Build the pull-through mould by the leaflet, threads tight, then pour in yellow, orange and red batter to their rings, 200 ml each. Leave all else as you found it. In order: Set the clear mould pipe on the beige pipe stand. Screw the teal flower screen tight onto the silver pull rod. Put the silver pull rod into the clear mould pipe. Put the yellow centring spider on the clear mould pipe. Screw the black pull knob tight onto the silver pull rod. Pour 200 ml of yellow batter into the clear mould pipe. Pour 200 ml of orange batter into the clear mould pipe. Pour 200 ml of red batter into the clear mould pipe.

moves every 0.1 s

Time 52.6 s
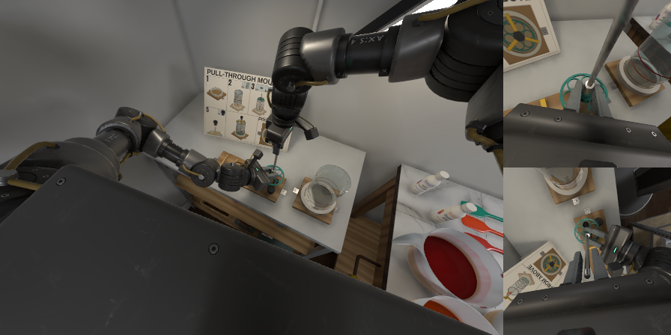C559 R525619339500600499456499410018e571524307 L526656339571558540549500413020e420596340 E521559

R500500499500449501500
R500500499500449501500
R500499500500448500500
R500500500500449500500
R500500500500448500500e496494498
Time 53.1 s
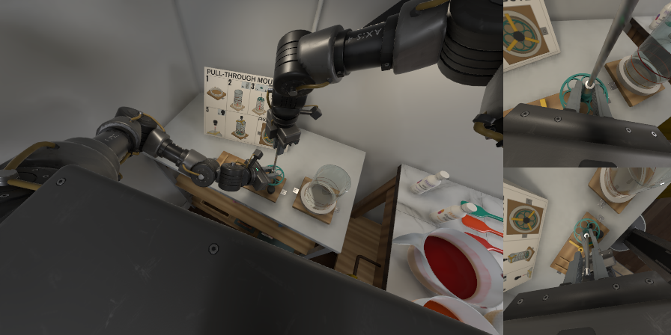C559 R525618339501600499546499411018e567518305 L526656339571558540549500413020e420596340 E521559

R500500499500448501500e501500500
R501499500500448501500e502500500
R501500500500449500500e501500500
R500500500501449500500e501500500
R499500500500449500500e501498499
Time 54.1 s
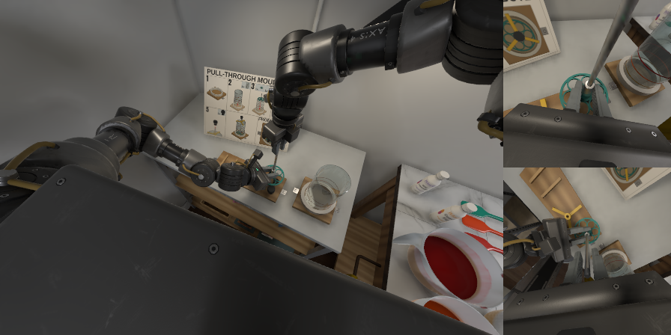C559 R525618339500600500570500571018e568517305 L526656339571558540549500413020e420596340 E521559

R500500500500452500500e500500500
R500500500500470500500
R500500500500488500500
hold
R500499499500500500482
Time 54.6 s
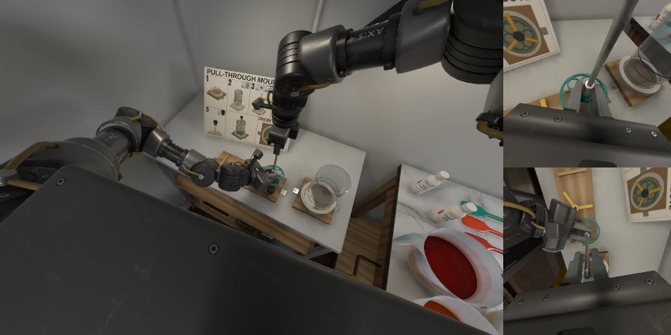C559 R525618339500600500539500592018e568517305 L526656339571558540549500413020e420596340 E521559

hold
R501500500
hold
hold
R500500500
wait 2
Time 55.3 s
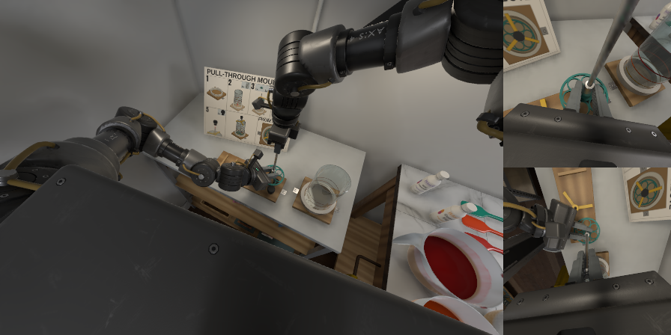C559 R525618339500600500539500592007e568517305 L526656339571558540549500413020e420596340 E521559

R500500499500521500500
R500500500500542500500
R501500500500551500500
R501500500500551500500
R500501500500551500500
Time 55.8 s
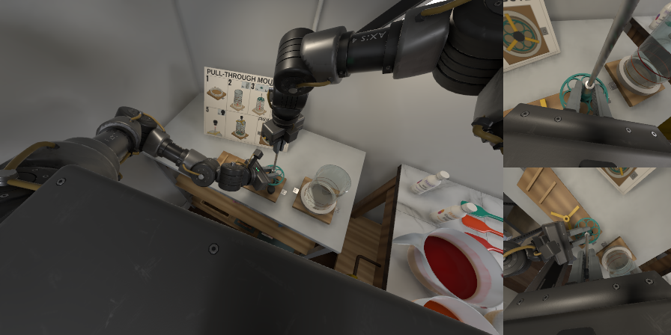C559 R525618339500600500588500547007e571522306 L526656339571558540549500413020e420596340 E521559

R500500500500551500500
R500500499500552499500
R500500499500551499500
R500500500500551499500e501505501
R501500500500551500500e500500500
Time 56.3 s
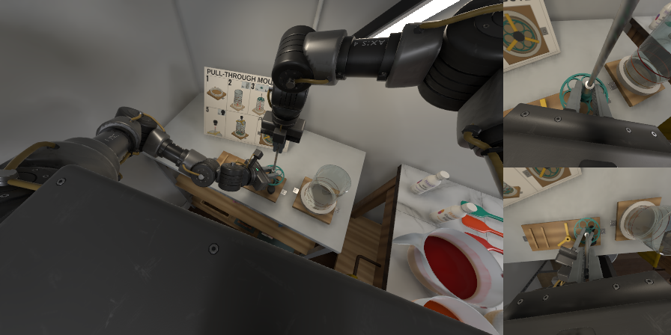C559 R525618339500600500590500457007e573528307 L526656339571558540549500413020e420596340 E521559

R500500500500552499500e498499500
R500500499500552499500e499500500
R500500499500551499500e499499500
R501500500500551500500e500500500
R501500500499551500500e499499500
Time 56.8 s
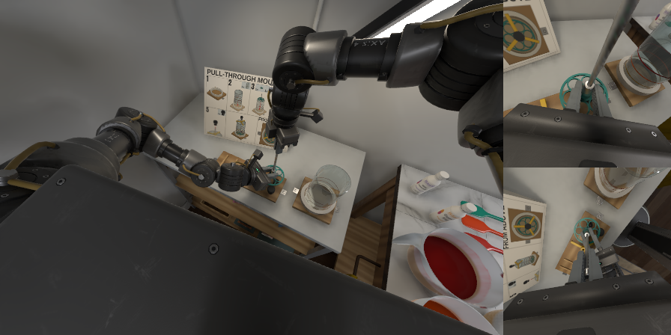C559 R525619339499600500518500402007e574528307 L526656339571558540549500413020e420596340 E521559

R501500500499552499500e499500500
R500500499500551499500e498499500
R500500499500551499500e499501500
R500500499499552499500e499500500
R500500500499552500500e500500500
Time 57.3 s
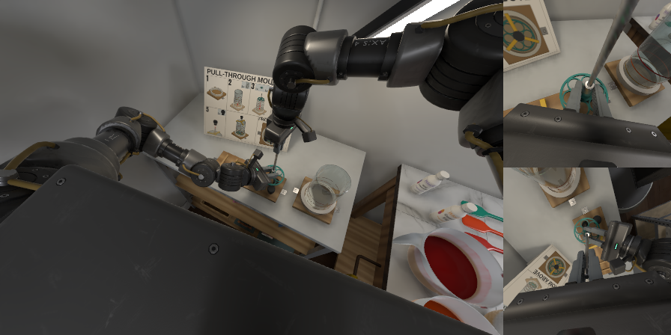C559 R525618339499600500431499428007e574528308 L526656339571558540549500413019e420596340 E521559

R500500500499551500500
R500500499499547500511
R500500499500530500500
R500500499500512500500
hold
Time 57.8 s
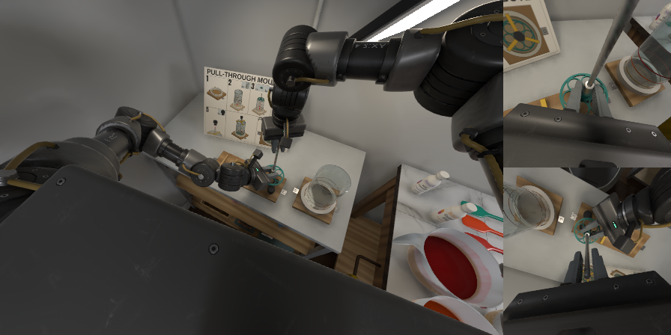C559 R525619339499600500401499485018e575531308 L526656339571558540549500413019e420596340 E521559

R500500499499496500500
R500500500500478500500
R500500500500460500500e496488498
R500500499500451500500
R500499499500449500500
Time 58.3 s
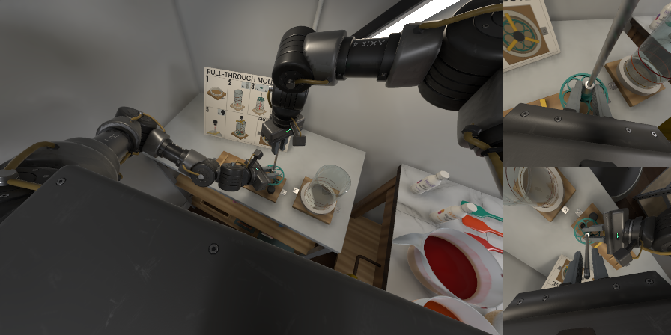C559 R525619339500600499419499441018e573528307 L526656339571558540549500413019e420596340 E521559

R500499500500448500500
R500500500500448501500e494485497
R500500500500448501500
R500500500500448500500
R500499500501449500500
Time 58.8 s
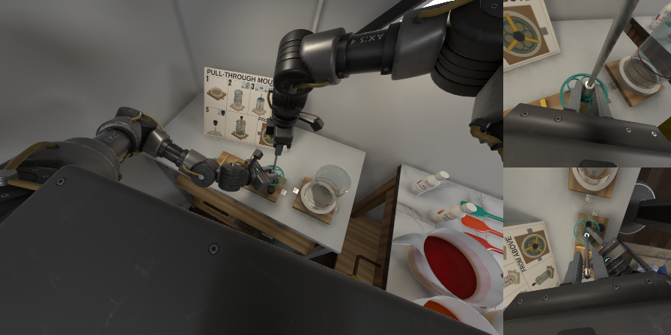C559 R525619339500600499501499400018e570521306 L526656339571558540549500413019e420596340 E521559

R500499499500449500500
R501500499500449500500
R501500500500449500500e498495498
R500499500500449501500e502501500
R500500500500449501500e503501500
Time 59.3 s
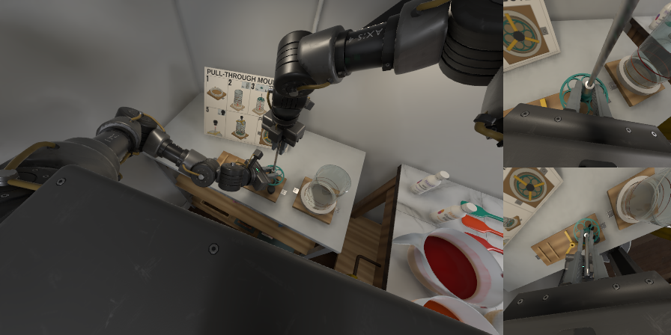C559 R525618339500600499582500442018e568518305 L526656339571558540549500413019e420596340 E521559

R501500500500449500500e500500500
R500500500501448500500e500499500
R499500499501448500500e499497499
R500500499500449500500e501500500
R500500500500449500500e501501500
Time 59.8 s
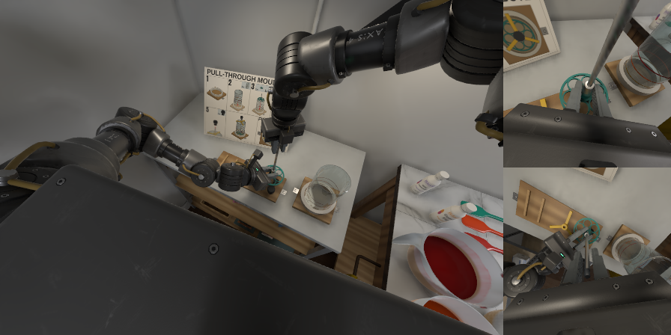C559 R525619339500600500595500532018e568517305 L526656339571558540549500413019e420596340 E521559

R500499501500449501500e502501500
R500500500500448500500e501501500
R500500500500452500500
R500500499500469500500e500499500
hold
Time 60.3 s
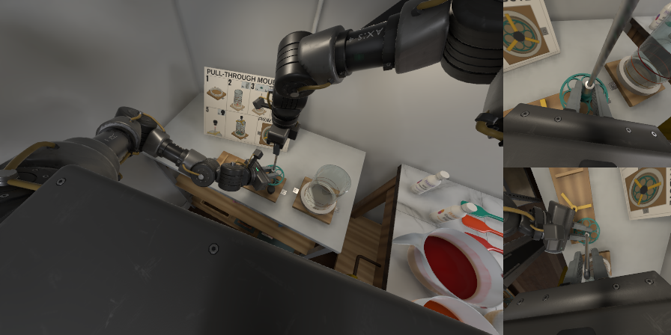C559 R525619339500600500541500591018e568517305 L526656339571558540549500413019e420596340 E521559

hold
R500500500500500500482
R500500500
hold
hold
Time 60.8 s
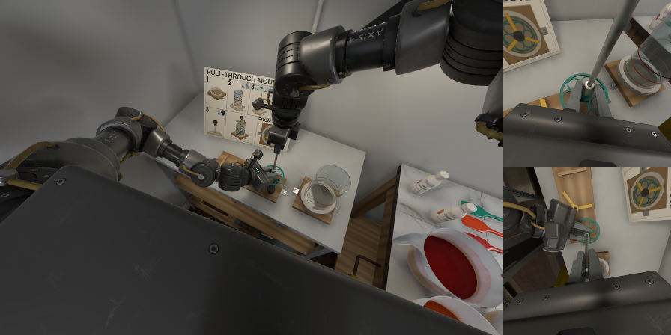C559 R525619339500600500539500592007e568518305 L526656339571558540549500413019e420596340 E521559

hold
hold
R500500500500521500500
R500500500500542500500
R500500500500551500500
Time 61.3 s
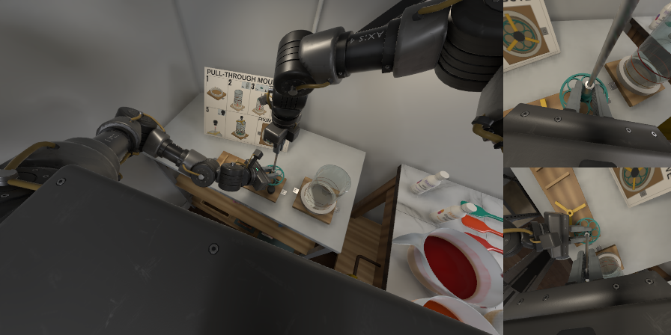C559 R525619339500600500571500570007e569520306 L526656339571558540549500413019e420596340 E521559

R501500500500551500500
R501500500500552500500
R500500500500551500500
R500500499500551499500
R500500499501551499500e503510502
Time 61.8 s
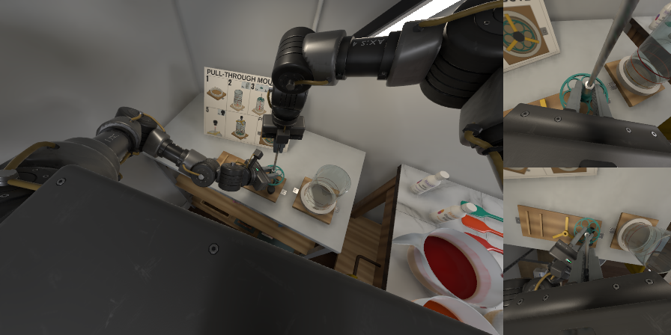C559 R525619339500600500599500483007e573527307 L526656339571558540549500413019e420596340 E521559

R500500500500551499500e501502500
R501500500500551500500e500500500
R501500500500552499500e499500500
R500500500500552499500e499501500
R500500500500551499500e498499500
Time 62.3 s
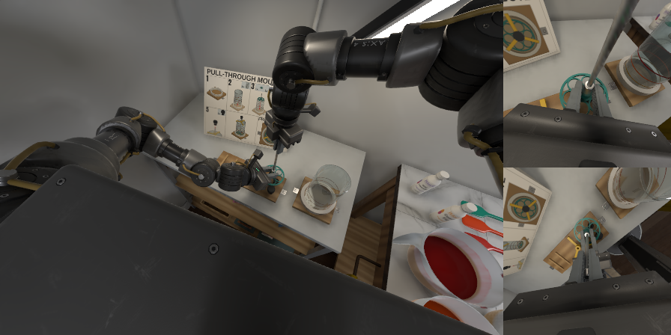C559 R525619339499600499544500410007e573528308 L526656339571558540549500413019e420596340 E521559

R500500500500551499500e499499500
R500500499500551499500e499499500
R501500499500551499500e499501500
R501500499500551499500e499500500
R501500500500552499500e499500500
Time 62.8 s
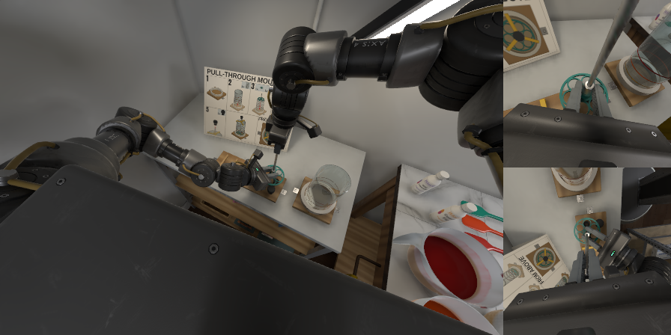C559 R525619339500600500454500411007e574529308 L526656339571558540549500413019e420596340 E521559

R501500500499551499500e498499500
R500500500499552499500e499500500
R500500499500551499500
R500500499500548499511
R501500499499531500500
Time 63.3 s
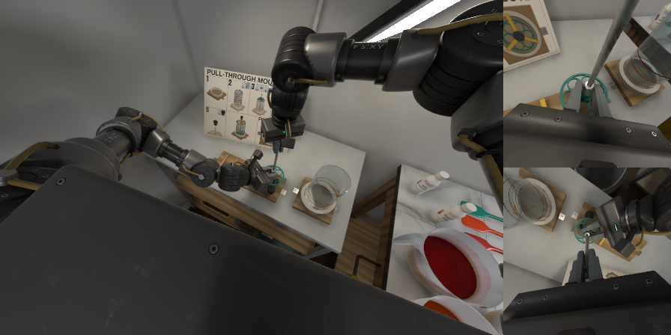C559 R525619339500600500402500480013e574531308 L526656339571558540549500413019e420596340 E521559

hold
hold
R499500500500496500500
R499500500500477500500e497490498
R500500499500456500500
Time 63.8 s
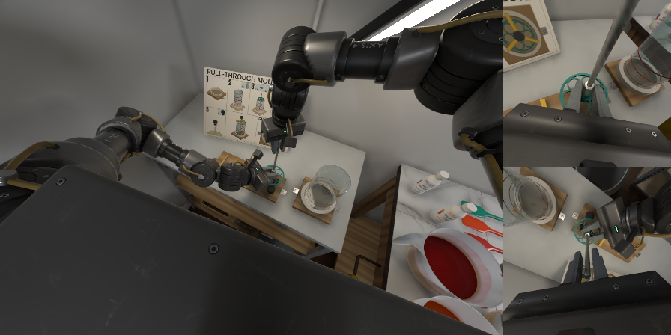C559 R525619339500600499407500463018e574530308 L526656339571558540549500413019e420596340 E521559

R500499499500446500500
R500499499500443500500
R500499500500444500500
R500500500500444501500e493485497
R500500500500443501500
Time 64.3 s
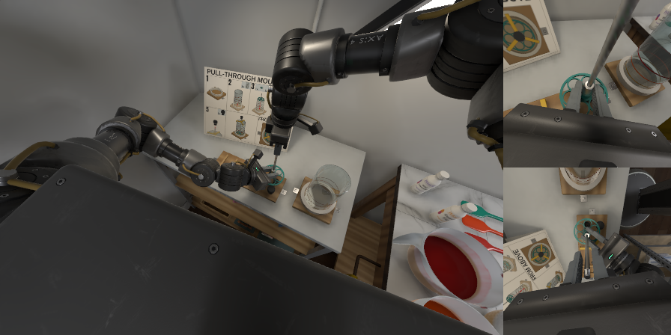C559 R525619339500600499484499401018e571523306 L526656339571558540549500413019e420596340 E521559

R500500499501443500500
R500500500501444500500
R500499500500444500500
R500499500500443500500e497494498
R500500500500443500500e500500500
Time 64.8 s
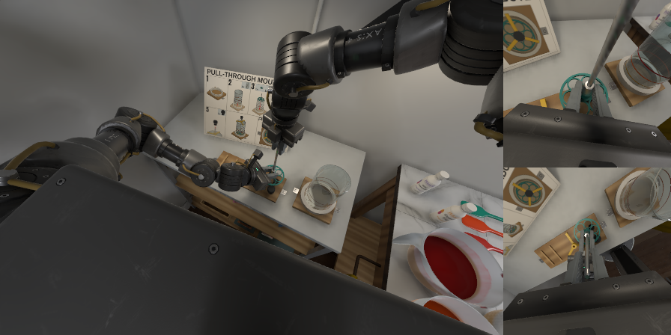C559 R525619339500600500577500436018e568517305 L526656339571558540549500413019e420596340 E521559

R501500500500444501500e502500500
R501500500500444501500e502500500
R500500499500444500500e501501500
R500500499500444500500e500502501
R500499500500443500500e500499500
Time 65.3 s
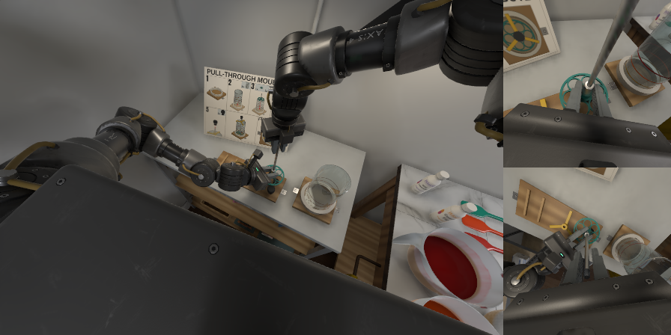C559 R525619339500600500594500533018e568518305 L526656339571558540549500413019e420596340 E521559

R500499500500443500500e501500500
R500500499500443500500
R500500500500444501500e500500500
R500500500500443501500e503503501
R500500500500447500500
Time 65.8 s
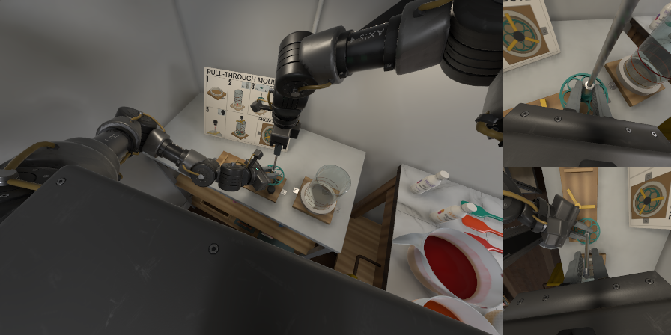C559 R525619339500600500519500598018e568518305 L526656339571558540549500413019e420596340 E521559

R500500500500467500500
R500499499500488500500
hold
R500500500500500500482
hold
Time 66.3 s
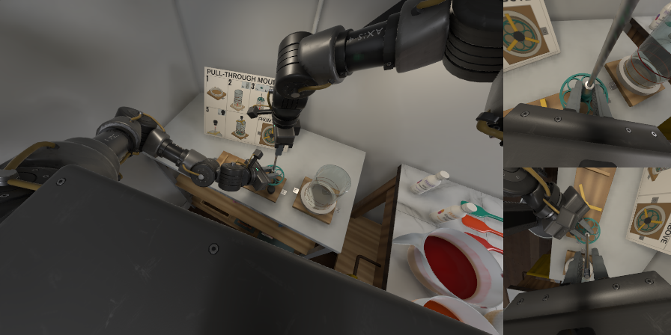C559 R525619339500600500499500600014e567516305 L526656339571558540549500413019e420596340 E521559

hold
hold
hold
hold
R501500500500521500500
R501500500500543500500
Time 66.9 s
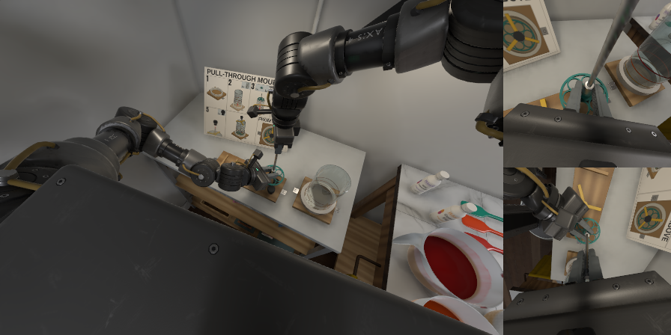C559 R525619339500600500510500599007e568517305 L526656339571558540549500413019e420596340 E521559

R501500500500552500500
R500500499500552499500
R500500499500552499500
R500500499500553499500
R500500500500552500500
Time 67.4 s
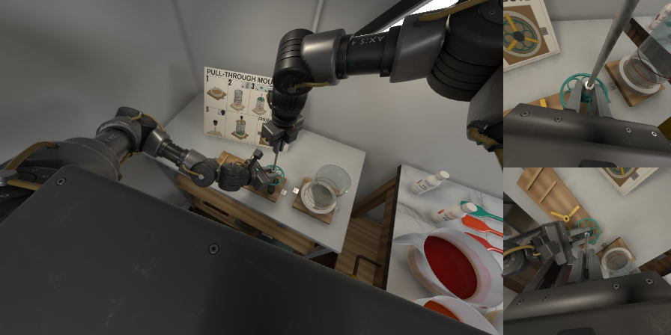C559 R525619339500600500588500548007e572525307 L526656339571558540549500413019e420596340 E521559

R501500500500552499500
R501500500500552499500e502510502
R501500500500552499500e499504501
R500500499500552499500e499500500
R500499499500553499500e498499500
